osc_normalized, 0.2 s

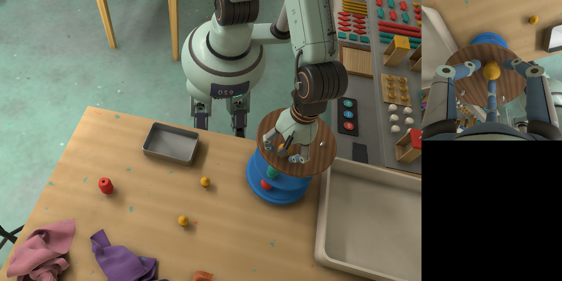R 461 54 280, 0 0 -100, -93 -38 0, 46, tips 0 -31 146, 27 16 147, -27 16 147. Base. Camera 828 -226 962, -51 12 -85, 13 99 6

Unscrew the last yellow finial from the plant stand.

[0.000, 0.000, 0.000, 0.000, 0.000, 0.000, 0.47, 0.000, 0.027, 0.000, -0.026, -0.015, 0.000, 0.026, -0.019, 0.000, 0.000, 0.000, 0.000]
